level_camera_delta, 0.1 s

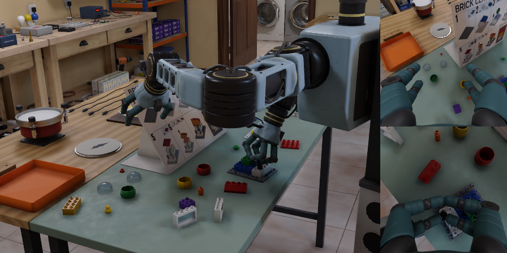R 170 616 1321, -42 89 -17, -39 0 92, 0, tips 19 -6 109, 19 7 108, -19 11 110, -19 -11 110. L -138 411 1228, -31 72 62, 89 0 45, 85, tips 19 50 131, 19 -51 131, -19 -50 131, -19 50 131. Base. Camera 669, -1 35 94, 100 4 0

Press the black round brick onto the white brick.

R499501501t500502500i500499499m500496498r500504498 L500500500500500500501t500500500i500500500m500500500r500500500 B500500500
